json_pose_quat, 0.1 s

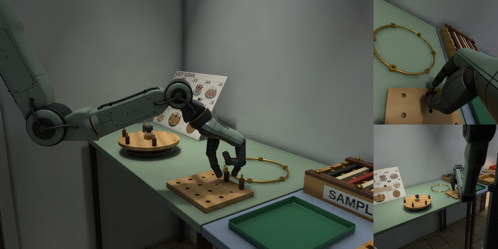R 585 -360 46, 5 -4 -100, 81 -58 6, 12, tips 19 33 149, 21 76 151, 8 52 89, -13 49 80. Base. Camera -20 -947 380, 60 77 -23, 79 -62 1
{"arm": {"position": [0.585, -0.360, 0.046], "rotation": [0.027, 0.888, 0.458, 0.013], "gripper": 0.012, "thumb": [0.019, 0.033, 0.149], "index": [0.021, 0.076, 0.151], "middle": [0.008, 0.052, 0.089], "ring": [-0.013, 0.049, 0.080]}, "base": [0.000, 0.000, 0.000]}

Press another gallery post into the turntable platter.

{"arm": {"position": [0.586, -0.360, 0.043], "rotation": [0.029, 0.888, 0.458, 0.013], "gripper": 0.006, "thumb": [0.019, 0.037, 0.149], "index": [0.021, 0.070, 0.150]}}
